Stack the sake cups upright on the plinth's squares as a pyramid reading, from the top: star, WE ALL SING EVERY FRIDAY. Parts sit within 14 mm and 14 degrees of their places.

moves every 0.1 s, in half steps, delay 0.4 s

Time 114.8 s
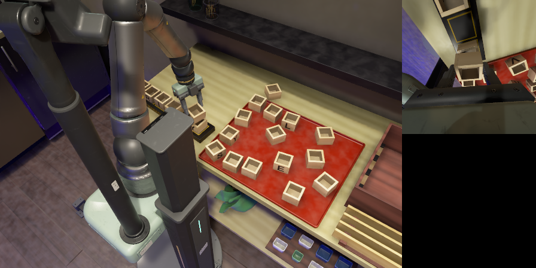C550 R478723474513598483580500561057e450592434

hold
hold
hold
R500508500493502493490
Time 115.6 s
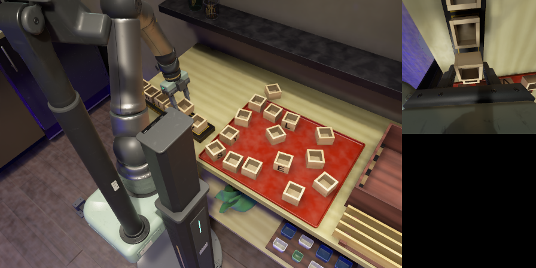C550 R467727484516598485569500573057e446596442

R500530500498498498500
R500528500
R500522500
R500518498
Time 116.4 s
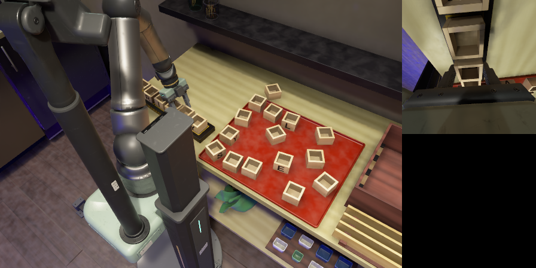C550 R467738484526594476569500573056e442604454

hold
hold
hold
hold
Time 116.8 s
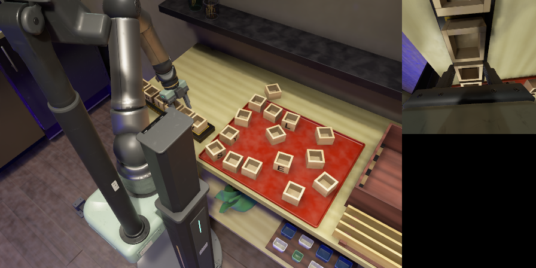C550 R467739484526594476569500573073e442605456

R502476500
R504452500500502500500
R514442497502510502500
R528446497504518502500
R545462496506526505500
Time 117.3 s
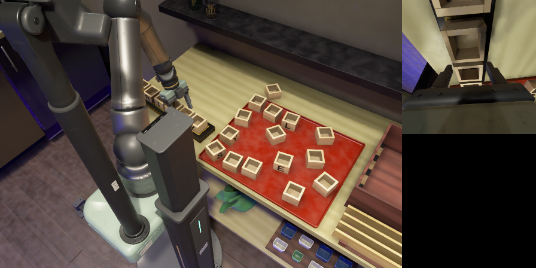C550 R467739484526593475569500573073e442605456

R553478495507532507510
R557488495507532507500
R557492493508532505500
R559496496508534503500
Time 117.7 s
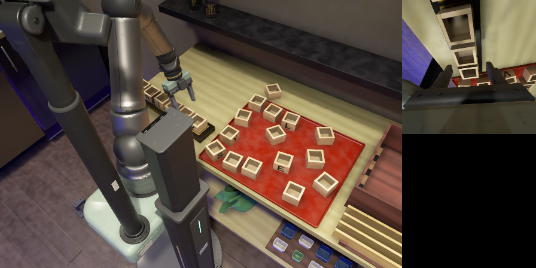C550 R472727484522594476575500566073e444599447

R559498496510534503500
R559500496510532503500
R561500496510532503500
R560502498510534503500
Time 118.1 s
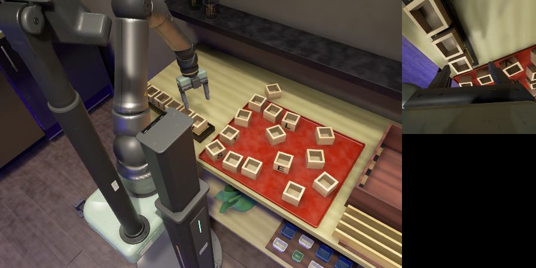C550 R485724482511597477590500544083e452598444

R560502498510534501500
R561504496510532501500
R561504496510532501500
R561504496510534499500
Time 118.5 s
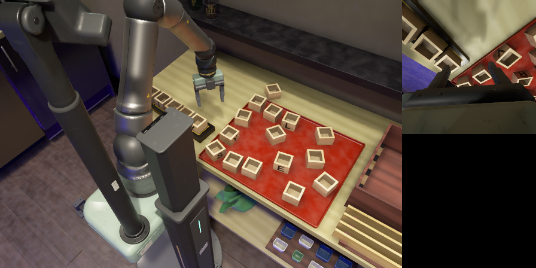C550 R498724481504598482598500520083e459599444

R560506498510534499500
R560508498510532499500
R560512498510532497500
R551520497508530497500
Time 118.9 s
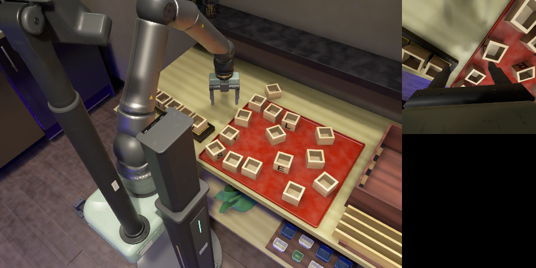C550 R512725481499599490600500494083e467601444

R538522498506526497500
R520514498504514498500
R506504501
hold
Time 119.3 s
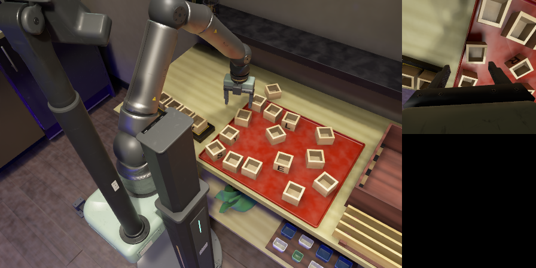C550 R525728480499600497595500469083e474604444

hold
hold
hold
R500536500
R500570498
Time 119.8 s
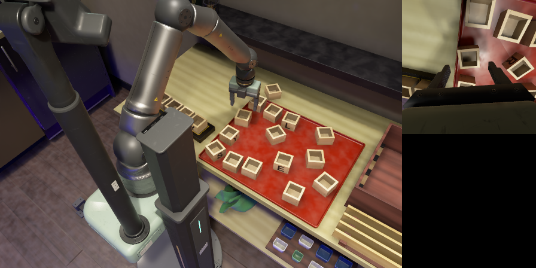C550 R529730480500600500592500461083e477606445

R500572498
R498552500500502498500
R498532500
R500518500500500500500
hold
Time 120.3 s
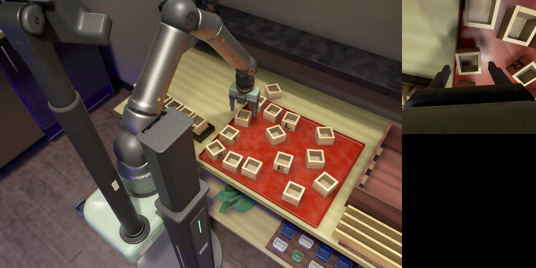C550 R529740480499600500592500461083e480610448

R500502500
R500500500500500500460
R500500500500500500460
R500500500500500500460
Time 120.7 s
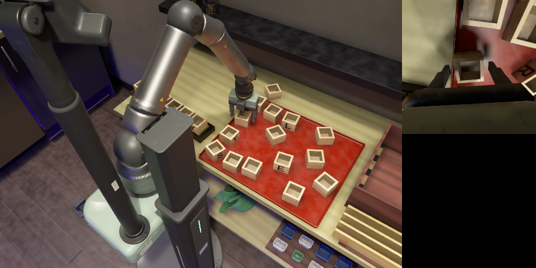C550 R529746480500600500592500460083e484614451

R500500500500500500460
R500500500500500500490
R500498500500500500490
R500494500500498500490
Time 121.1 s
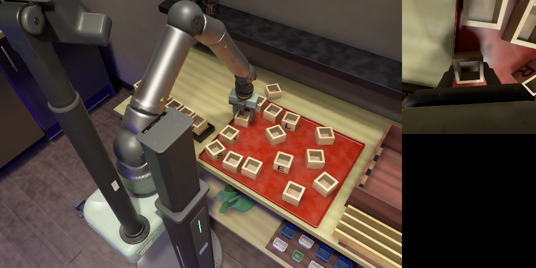C550 R529746480500600500592500460056e484615451

R500476500500496500500
R496454502500490500500
R481436506500480500500
R461432512500472500500
R436444522500468500500
R419462530500468500500
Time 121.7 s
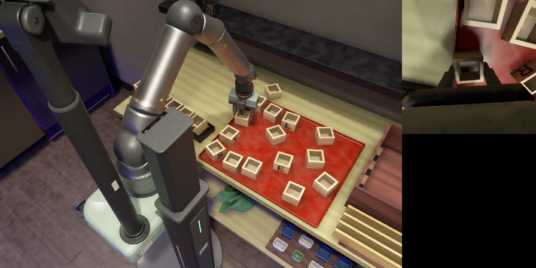C550 R529744480500600500592500462056e483613450

R410476533500468500500
R406484533500468502500
R406488533500468502500
R406488533500468500500
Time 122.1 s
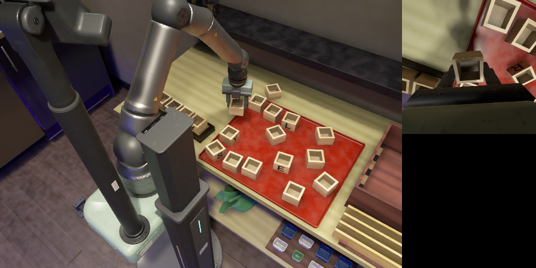C550 R520730483500600500598500480056e474604444

R407490531500468500500
R408490533500468500500
R408490533500468500500
R406490533500470500500
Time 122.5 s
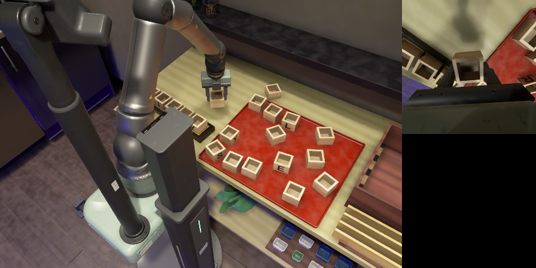C550 R500726490500600500600500505056e464599443

R406490533500470502500
R406490533500468502500
R408490533500468500500
R408492533500468500500
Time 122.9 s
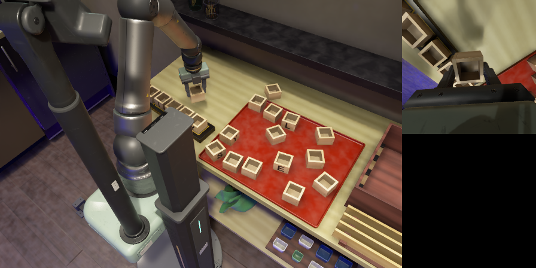C550 R479724497500600500595499530056e455597443

R411498531500468500500
R415504530500472500500
R433512524500478500500
R456518516500482502500
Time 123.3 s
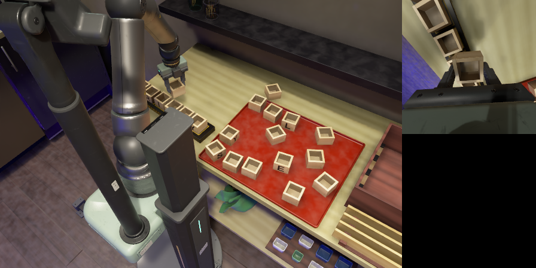C550 R458722505500600500585500552056e447597444

R479514508502490502500
hold
hold
hold
